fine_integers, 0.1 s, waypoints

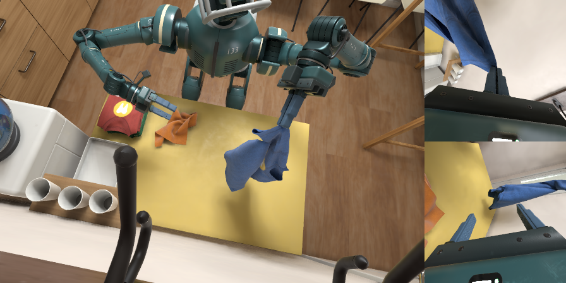R 393 -113 1015, 15 94 -31, 5 31 95, 90. L 493 212 1323, 88 -19 -43, 47 38 80, 2. Base. Camera 741 70 1796, -33 -1 -94, -21 98 6
39264,-11256,101496,1979,24672,17888,9030,49274,21214,132294,12355,16438,5470,200,0,0,0

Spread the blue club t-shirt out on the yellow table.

39255,-11305,101501,2021,24681,17798,9030,49280,21176,132277,12385,16486,5447,183,1,9,0
